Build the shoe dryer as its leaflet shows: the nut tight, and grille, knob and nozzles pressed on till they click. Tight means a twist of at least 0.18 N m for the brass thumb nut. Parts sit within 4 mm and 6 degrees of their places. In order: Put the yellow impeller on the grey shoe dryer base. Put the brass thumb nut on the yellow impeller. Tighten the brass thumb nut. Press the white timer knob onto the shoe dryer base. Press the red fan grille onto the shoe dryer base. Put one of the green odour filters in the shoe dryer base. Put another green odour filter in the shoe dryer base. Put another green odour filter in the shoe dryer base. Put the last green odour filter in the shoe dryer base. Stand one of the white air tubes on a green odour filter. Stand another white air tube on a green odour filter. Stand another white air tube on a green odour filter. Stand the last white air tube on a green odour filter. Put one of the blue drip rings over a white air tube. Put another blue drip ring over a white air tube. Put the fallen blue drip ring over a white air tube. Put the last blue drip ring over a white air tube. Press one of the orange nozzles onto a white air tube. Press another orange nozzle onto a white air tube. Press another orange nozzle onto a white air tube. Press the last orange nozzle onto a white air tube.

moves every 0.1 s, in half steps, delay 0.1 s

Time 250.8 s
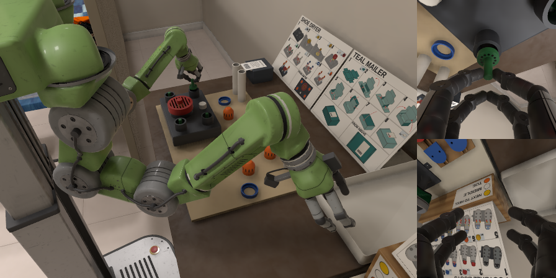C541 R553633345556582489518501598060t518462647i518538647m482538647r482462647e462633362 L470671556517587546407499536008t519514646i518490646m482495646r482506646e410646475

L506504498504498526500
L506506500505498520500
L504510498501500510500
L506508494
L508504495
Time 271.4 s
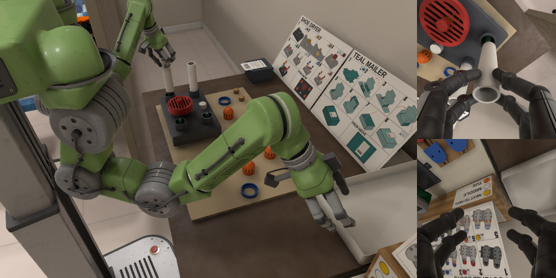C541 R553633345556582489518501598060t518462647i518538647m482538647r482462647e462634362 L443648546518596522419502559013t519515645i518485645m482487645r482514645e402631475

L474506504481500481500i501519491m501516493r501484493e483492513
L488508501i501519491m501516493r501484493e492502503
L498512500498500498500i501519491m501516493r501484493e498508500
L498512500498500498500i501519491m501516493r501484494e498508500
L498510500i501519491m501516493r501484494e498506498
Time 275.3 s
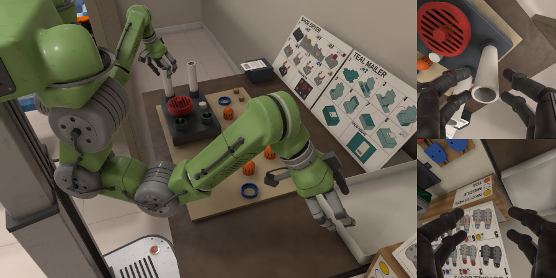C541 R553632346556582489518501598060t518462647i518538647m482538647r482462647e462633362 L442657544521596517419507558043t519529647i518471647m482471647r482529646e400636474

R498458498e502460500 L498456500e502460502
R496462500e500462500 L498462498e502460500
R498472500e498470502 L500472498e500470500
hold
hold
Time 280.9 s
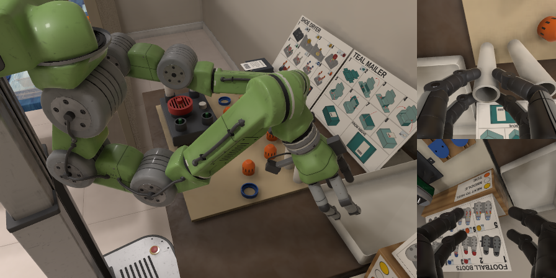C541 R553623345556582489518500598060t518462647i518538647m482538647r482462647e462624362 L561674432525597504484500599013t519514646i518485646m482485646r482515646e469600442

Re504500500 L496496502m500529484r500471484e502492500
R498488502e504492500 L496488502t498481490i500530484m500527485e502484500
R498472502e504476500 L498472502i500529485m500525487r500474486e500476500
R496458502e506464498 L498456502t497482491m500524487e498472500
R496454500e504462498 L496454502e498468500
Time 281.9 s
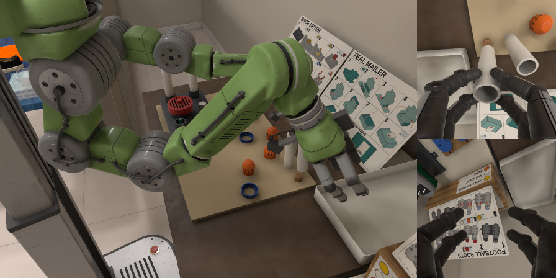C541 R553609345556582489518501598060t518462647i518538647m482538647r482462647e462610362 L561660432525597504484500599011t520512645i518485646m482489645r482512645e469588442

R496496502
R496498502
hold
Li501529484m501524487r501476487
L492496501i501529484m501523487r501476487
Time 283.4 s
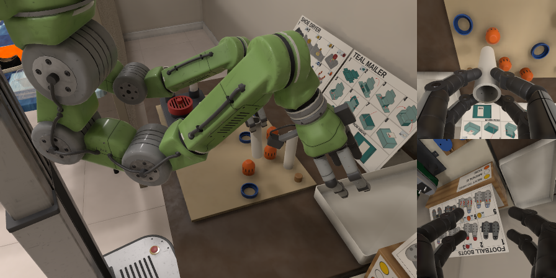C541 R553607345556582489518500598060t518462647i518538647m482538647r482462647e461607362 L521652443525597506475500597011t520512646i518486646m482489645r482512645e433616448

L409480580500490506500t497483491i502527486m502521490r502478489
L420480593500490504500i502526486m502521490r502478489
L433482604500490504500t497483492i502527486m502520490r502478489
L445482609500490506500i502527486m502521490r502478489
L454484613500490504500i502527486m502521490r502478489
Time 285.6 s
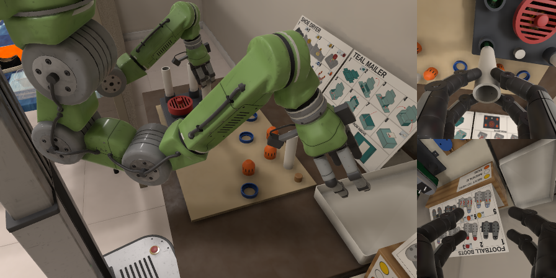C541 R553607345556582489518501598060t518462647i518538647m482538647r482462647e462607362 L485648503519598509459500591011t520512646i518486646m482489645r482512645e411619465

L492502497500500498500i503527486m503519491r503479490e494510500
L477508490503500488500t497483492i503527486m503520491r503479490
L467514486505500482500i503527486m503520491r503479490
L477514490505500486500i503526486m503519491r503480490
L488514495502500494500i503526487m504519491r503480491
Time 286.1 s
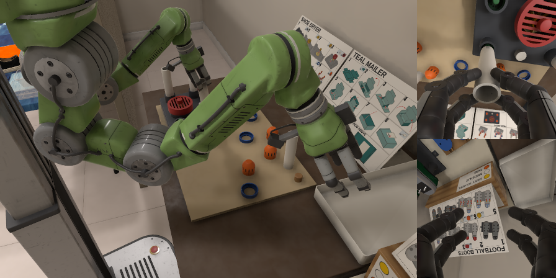C541 R553607345556582489518501598060t518462647i518538647m482538647r482462647e462607362 L481650501527596511459501591011t520512646i518486646m482489645r482512645e404623461

L496512500i503526486m504519491r504480490
L496510500t497484492i503526487m504519492r504480491
L492502497i504526487m504519492r504480491
L490500495i504526486m504519491r504480491
L496502498498500504500i504526486m504519491r504480491
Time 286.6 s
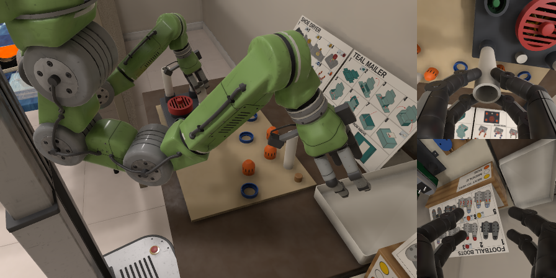C541 R553607346556582489518501598060t518462647i518538647m482538647r482462647e462607362 L479652500528595512459501591011t520512646i518486646m482489645r482512645e401626459

L508506505495500510500i504526486m504519491r504480491
L523508512493500518500i504526486m504518492r504480491
L529506514491500519500i504526486m504518492r504480491
L517500509495500512500i504526486m504518491r504480490
Li504526486m504519491r504480490
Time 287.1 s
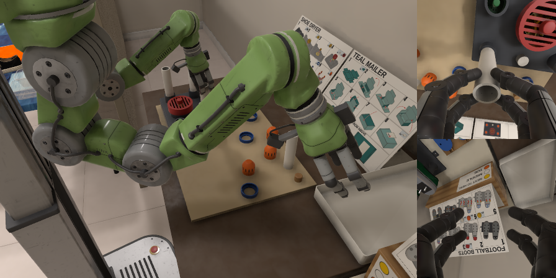C541 R553607345556582489518501598060t518462647i518538647m482538647r482462647e462608362 L484654502517598506459501591011t520512646i518486646m482489645r482512645e409622464

Li504526486m504519491r504480490
Lt497483491i504526486m504519491r504479490
Li504526486m504519491r504479490
Li504527486m504519491r504479490
L500502500i504527485m504519491r504479490
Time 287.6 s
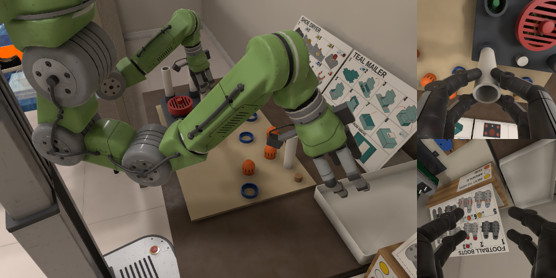C541 R552607345556582489518500598060t518462647i518538647m482538647r482462647e462607362 L483654502516598507458501591011t520512646i518486646m482489645r482512645e410621464

L498510500i504527485m504520491r504479490
L498516500i504528485m504520491r504479490
L496514500t497482491i504528485m504520491r504478490
L496508500i504528484m504520490r504478489
Li504528485m504520490r504478489
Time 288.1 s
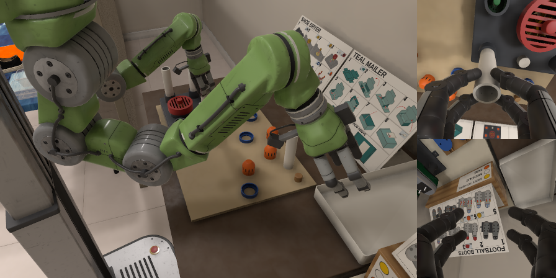C541 R553607345556582489518501598060t518462647i518538647m482538647r482462647e462607362 L484657502516598507458501591011t520512646i518486646m482489645r482512645e410623464

L498502500i504527485m505520490r504478489
Li504527485m505520491r504478490
Li504527485m505520491r505479490
Lt498487494i503521490m503515494r503484493
Lt499495498i501508497m501505498r501494498
L498500500t500501500i500499500m500499500r500501500
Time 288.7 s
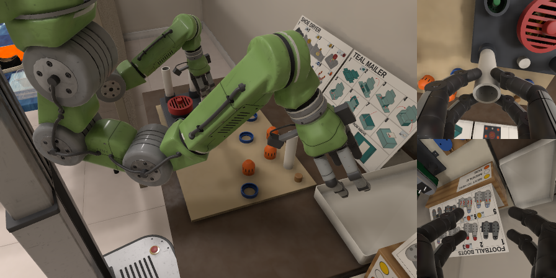C541 R553607345556582489518501598060t518462647i518538647m482538647r482462647e462607362 L484658502516598507458501591011t520512646i518486646m482489645r482512645e409623464

Lt500501500i500499500
Lt499501500i500499500m500499500r500501500
Lt499502500i500499500m500498500r500502500
Lt499506500i500495500m500493500r500506500
Lt498514500i500487500m500485501r500514501
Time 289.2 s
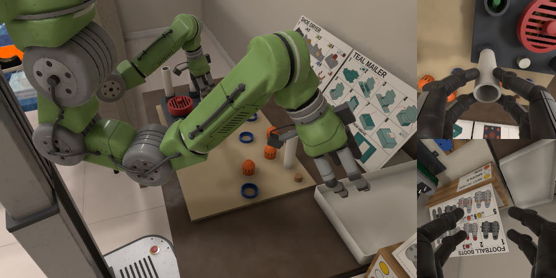C541 R553607345556582489518501598060t518462647i518538647m482538647r482462647e462608362 L484658502516598507458500591017t520516646i518483646m482486646r482515646e410623464

Lt498517500i500486500m500484501r500518501
Lt499509500i500492500m500490500r500510500
Lt500502500m500496500
L498496500
L498476500
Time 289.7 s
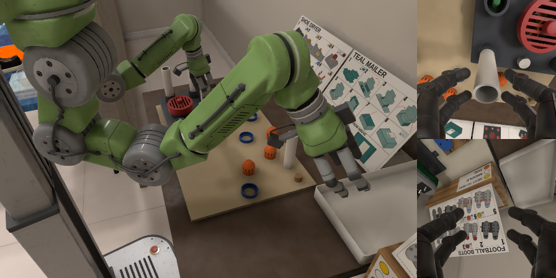C541 R553607345556582489518501598060t518462647i518538647m482538647r482462647e462607362 L484658502516598507458501591045t518531646i518470646m482470646r482530646e409623464

L500452498
L509422493500500498500
L521404481
L547414461502500496500
L572438445502500494500
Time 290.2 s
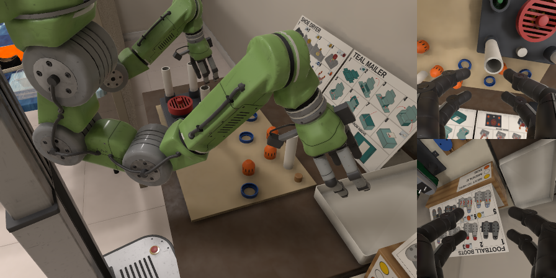C541 R553607345556582489518501598060t518462647i518538647m482538647r482462647e462608362 L488640499518598507458501591044t518530646i518470646m482470646r482530646e413615465

L589466434502500494500
L595490428502502494500
L595506428503502492500
L593516428503500490500
L589526428505500490500
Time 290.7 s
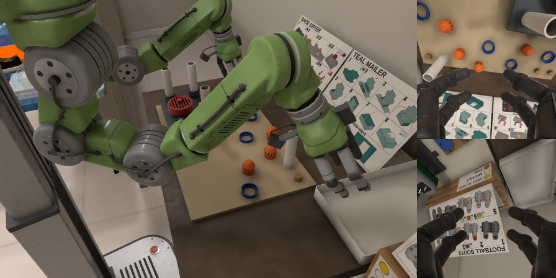C541 R553607345556582489518501598060t518462647i518538647m482538647r482462647e462608362 L513635481522597510459500591044t518530646i518470646m482470646r482530646e429608462

L589534430505500490500
L587544432503500488500
L587552434503500488500
L582558437503500490500
L580562439503502490500
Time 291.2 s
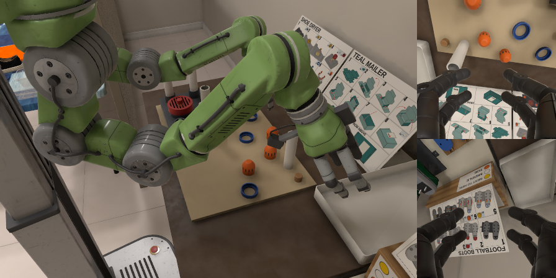C541 R553607345556582489518501598060t518462647i518538647m482538647r482462647e462608362 L538646462529595514458500591044t518530646i518470646m482470646r482530646e444607454

L572566445503502490500
L561566454
L540556469502500494500
L519540485500500494500
L504522496
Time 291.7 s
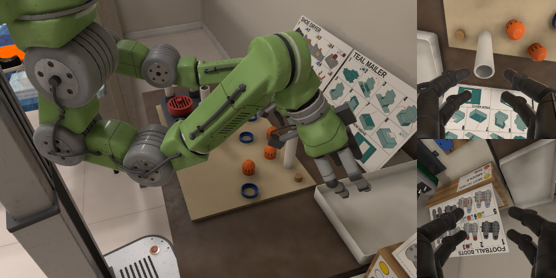C541 R553607345556582489518501598060t518462647i518538647m482538647r482462647e462608362 L555663449532593516458499591044t518530646i518470646m482470646r482530646e457602447

L498508502
hold
hold
L498520502t500498500i500502500m500502500r500498500
L498540502t500492500i500508500m500508500r500493500
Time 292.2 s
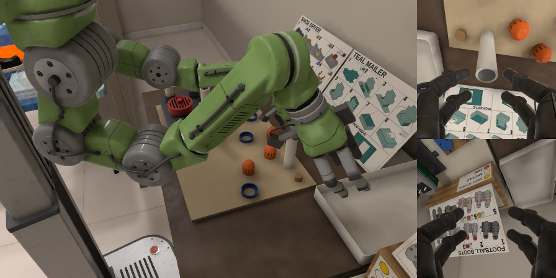C541 R553607345556582489518501598060t518462647i518538647m482538647r482462647e462607362 L556665449534593515458500591044t518530646i518470646m482470646r482530646e457603447

L496540502t500488500i500512500m500512500r500489500
L496532500500500498500t500488500i500512500m500512500r500489500
L496518500t500490500i500511500m500510500r500489500
Lt500495500i500505500m500505500r500496500
Lt500499500i500501500m500501500r500501500
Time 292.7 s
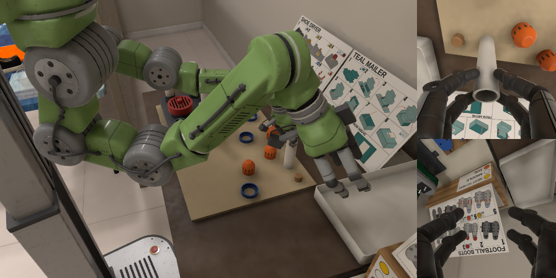C541 R553607345556582489518501598060t518462647i518538647m482538647r482462647e462608362 L556674449534593515458500591017t519516647i518483647m482483647r482518647e458604447

Lt500492496i500513494m500514494r500489495
Lt500483492i500525488m500525488r500476489
Lt500478489i500531483m500532483r500469485
Li500531483m500529484r500471485
Lr500473486
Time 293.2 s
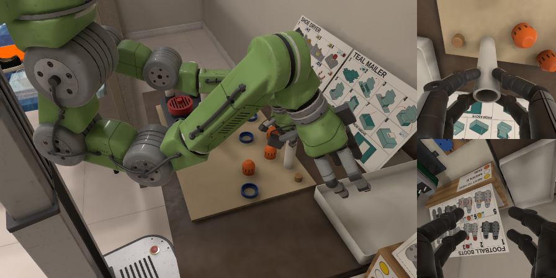C541 R553607345556582489518500598060t518462647i518538647m482538647r482462647e462608362 L556674449534593515459500591014t520514645i518484646m482486646r482515645e458604447

L498482502i500532482
L498458502
L483434509502494498500
L454416523502480500500
L428420533500468502500
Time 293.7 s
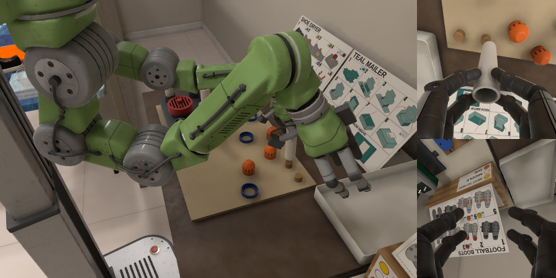C541 R553607345556582489518500598060t518462647i518538647m482538647r482462647e462607362 L553664450533593517455500589012t520513645i518485646m482487645r482514644e456604447

L409436540500462502500
L401452546500458502500
L399460547498454504500e445518512
L401468548498450504500e455516513
L403474548498448504500t498481491i501531483m501527486r501475488
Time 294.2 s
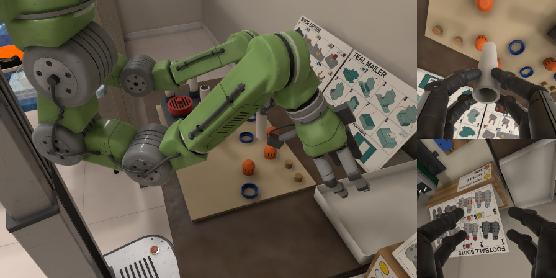C541 R553607345556582489518500598060t518462647i518538647m482538647r482462647e462607362 L528649462525593526425502566012t520513645i518485646m482487645r482514644e440611450

L401478548498446504500
L401478548498446504500
L399482549498446504500
L399486549498448504500
L397488549498448504500
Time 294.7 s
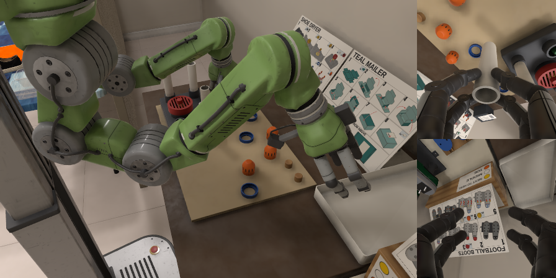C541 R553607345556582489518500598060t518462647i518538647m482538647r482462647e462607362 L501643475509594532403502523012t520513645i518485646m482487645r482514644e425611454

L397492549498448504500
L396496551498450504500t498481490i501531483m501527486r501475488
L394500551498452502500i501531483m501527486r501475488e435494508
L392506551498456502500i501531482m501527486r501475488e434508504
Re502500500 L394514551498462502500i501531482m502527486r502475488e438516498
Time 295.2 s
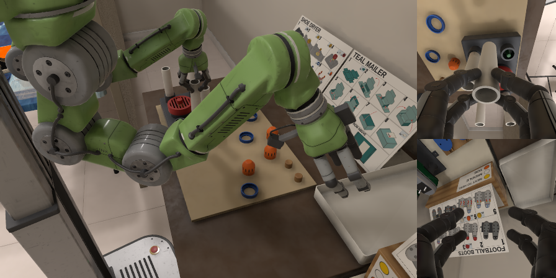C541 R553607345556582489518500598060t518462647i518538647m482538647r482462647e462607362 L473642488495595530402502478012t520513645i518485646m482487645r482514644e407608456

L413522542498470502500i502531482m502527486r502475488
L440528528500480502500i502531482m502527486r502475488
L469524514502488502500i502531482m502527486r502475488
L488512503i502531482m502527486r502475488
Li502531482m502527486r502475488
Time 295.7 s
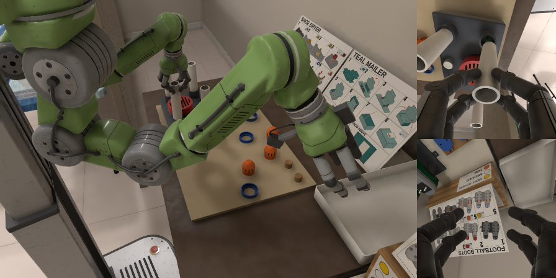C541 R553607345556582489518501598060t518462647i518538647m482538647r482462647e462607362 L457648496489596527409501459012t520513645i518485646m482487645r482514644e395613455

Li502531482m502527486r502475488
Li502531482m502527486r502475488
L501502490506500500500i502531482m502527486r502475488
L510510473518500501500i502531482m502527486r502475489
L514514469520500501500i502531482m502527486r502475489
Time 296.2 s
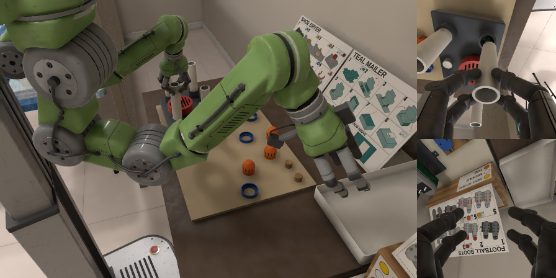C541 R553607345556582489518501598060t518462647i518538647m482538647r482462647e462607362 L457649494488594531409502459012t520513645i518485646m482487645r482514644e395613455

L507516480512500501500i502531482m502526486r502475489
L500514494i502531482m502526486r502475488e496498498
L498510498t497481490i502531482m502526486r502475488e496492500
L498506496i502531482m502526486r502475488e498496500
L501504490i502531482m502526486r502475488e502500500
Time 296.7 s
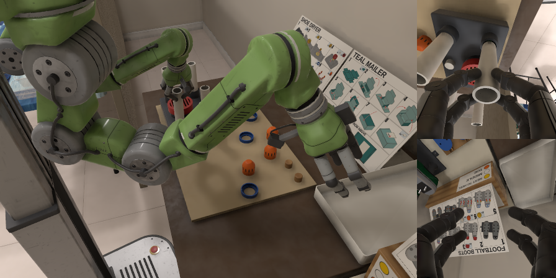C541 R553607345556582489518501598060t518462647i518538647m482538647r482462647e462607362 L459652491487592538409504459012t519513645i518485646m482487645r482514645e394614455

Re506506498 L500502494498500498500i502531482m502527486r503475488e500498500
L498504504494500498500i502531482m502527486r503475488
L491504517488502495500i502531482m503527486r503475488
L484504529481500491500i502531482m503527486r503475488
L484504527483500491500i502531482m503527486r503476489
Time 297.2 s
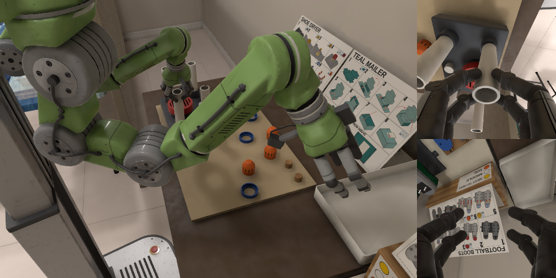C541 R553607345556582489518501598060t518462647i518538647m482538647r482462647e462608362 L459654492490594532409504459012t519513645i518486646m482487645r482514645e393614454

Li502531482m503527486r503475489
Li503531482m503527486r503475489
Li503531482m503527486r503475489
Li503531482m503527486r503475488
L498504500i503531481m503527486r503475488
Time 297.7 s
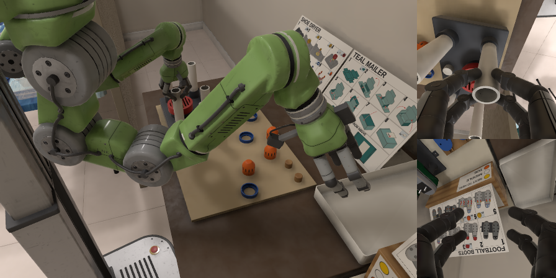C541 R553607345556582489518501598060t518462647i518538647m482538647r482462647e462608362 L458654494493596526409504459012t519513645i518486646m482487645r482514645e392615454

L496514500i503531481m503527486r503475488
L496516500i503531481m503527486r503475488
L496512502500500500500t498480490i503531481m503527486r503475488
L498508502i503531482m503527486r503475488
Li503531482m503527486r503475488
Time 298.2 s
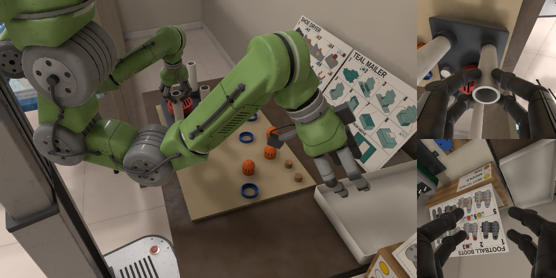C541 R553607345556582489518501598060t518462647i518538647m482538647r482462647e462608362 L457658494493596526409504459012t519513645i518486646m482487645r482514645e391616454

Li503531482m503527486r503475488
Li503531481m503527486r503475488
Li503531481m503527486r503475488
Lt499490495i502517492m502514494r502487495
L498500500t500499500i500501500m500501500r500499500
Lt500501500i500499500m500499500r500501500
L498502500t500501500i500498500m500499500r500501500
Lt499502500i500498500m500499500r500502500
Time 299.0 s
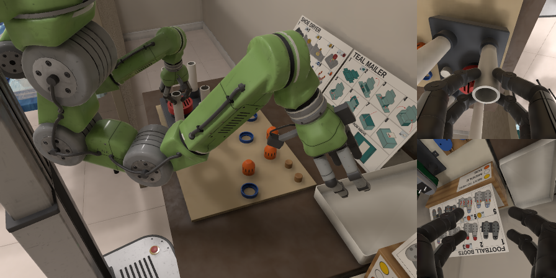C541 R553607345556582489518501598060t518462647i518538647m482538647r482462647e462608362 L458658494493596526409504459015t520515646i518484646m482485646r482515645e391617454

Lt499502500i500497500m500498500r500502500
Lt499510500i500490500m500490500r500510500
Lt499515500i500488500m500485500r500515501
Lm500488500r500512501
Lt500505500m500494500r500505501
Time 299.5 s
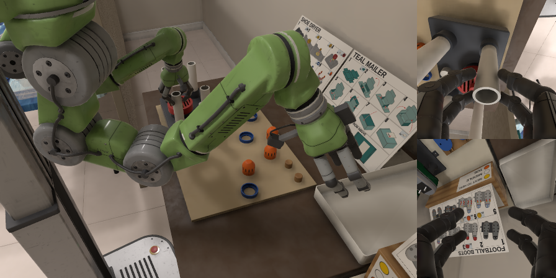C541 R553607345556582489518501598060t518462647i518538647m482538647r482462647e462608362 L458658494493596526409504459034t518525646i518476646m482476646r482525646e391617454

L496496500t500501500i500496500m500497500r500502500
L496480500t500506500i500492500m500493500r500506500
L498456498t500512500i500487500m500488500r500512500
L509432485498504500500t500513500i500487500m500487500r500513500e518472505
L524418466496510500500
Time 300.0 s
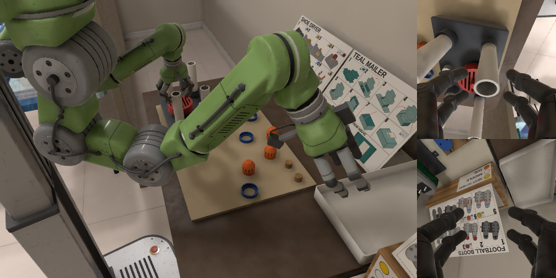C541 R553607345556582489518501598060t518462647i518538647m482538647r482462647e462608362 L457653494493596527409505459056t518537646i518464646m482464646r482536646e392614454

L544448443496516500500i500495500e530474504
L557498422496518500500e534500500
L564534414494520500500
L564550414494524500500
L562556416492526499500
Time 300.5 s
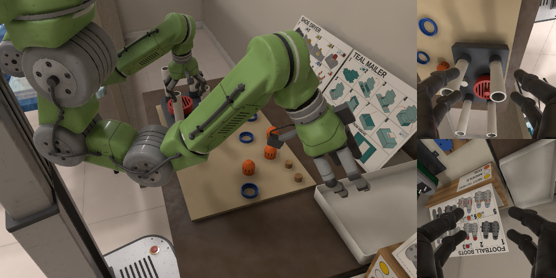C541 R553607345556582489518501598060t518462647i518538647m482538647r482462647e462608362 L470646478496597524404503472074t518545646i518455646m482455646r482544646e400611455

L558558416492526499500e537516488
L558560418492528499500
L559560420492528497500
L560558418490528497500
L560558418490528499500
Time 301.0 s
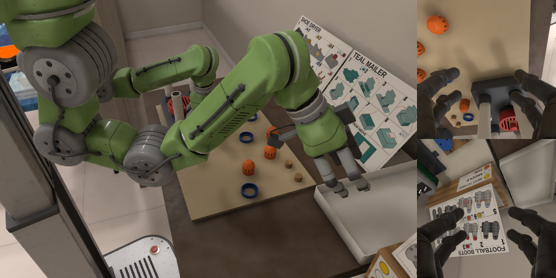C541 R553607345556582489518501598060t518462647i518538647m482538647r482462647e462608362 L487662455500598519400501497074t518545646i518455646m482455646r482545646e412616451

L562560418492528499500
L562560418492526499500
L562560418492526499500
L559560420494524498500
L555564425494520498500
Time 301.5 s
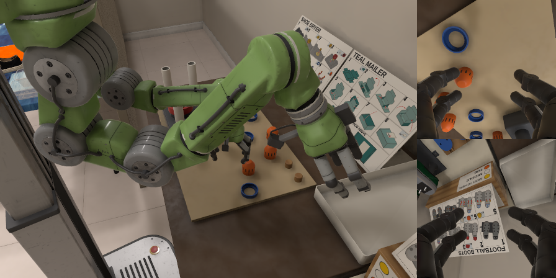C541 R553607345556582489518501598060t518462647i518538647m482538647r482462647e462608362 L505679432501599512402499521074t518545646i518455646m482455646r482545646e429617444

L550568433494518498500
L537558452496514498500
L520544473496508498500
L507526490
hold
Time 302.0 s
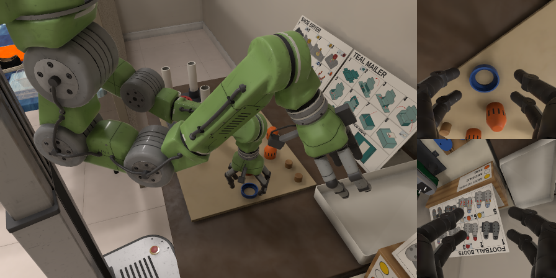C541 R553607345556582489518501598060t518462647i518538647m482538647r482462647e462608362 L516695416501600509406498535074t518545646i518455646m482455646r482545646e444613435

L498500502
hold
hold
hold
L498520502t500495500i500505500m500505500r500495500
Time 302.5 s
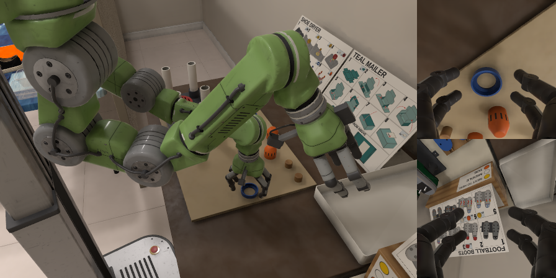C541 R553607345556582489518501598060t518462647i518538647m482538647r482462647e462608362 L517696416503600508406500535074t518545646i518455646m482455646r482545646e444614435

L496538502t500489500i500510500m500511500r500490500
L496538502t500488500i500512500m500512500r500488500
L498530500t500498500i500503500m500503500r500497500
L496518502t500495499i500509499m500508499r500491499
Lt500497500i500504500m500500501r500499500
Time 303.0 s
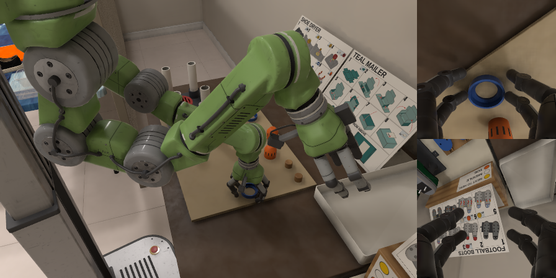C541 R553607345556582489518501598060t518462647i518538647m482538647r482462647e462608362 L517704416502600508406499535054t518534646i518465646m482465646r482536646e447614434

Li500505499m500505499r500494499
Lt500493499i500510498m500512498r500489498
Lt500489498i500516496m500519496r500482496
Lr500483497
Li500514497m500517497
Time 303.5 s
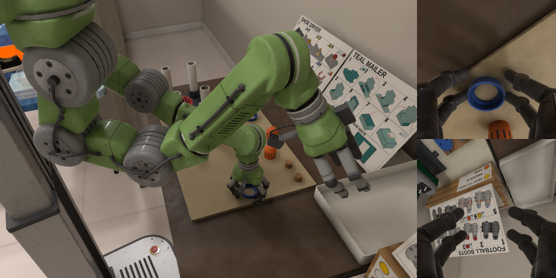C541 R553607345556582489518500598060t518462647i518538647m482538647r482462647e462608362 L517705416503600508406500535043t518528645i518469646m482466646r482534646e447614434

L494500504t500507502i500498501m500503500r500496500
hold
Lm500504501r500495501
Lt500505501i500495501m500506500r500494500
Li500496501m500507500r500493500
